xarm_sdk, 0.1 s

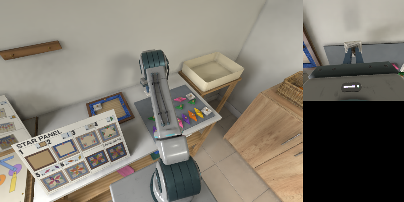R 675 -183 77, 1 -1 -100, 6 -100 1, 11. Base. Camera -5 117 797, 60 -28 -75, -43 -90 0
arm.set_servo_cartesian([675.1, -183.3, 77.4, 179.5, -0.3, 3.7])
arm.set_gripper_position(89)
base.move(0.0, 0.0, 0.0)

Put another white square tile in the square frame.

arm.set_servo_cartesian([689.5, -127.0, 77.2, 179.5, -0.3, 3.2])
arm.set_gripper_position(2)
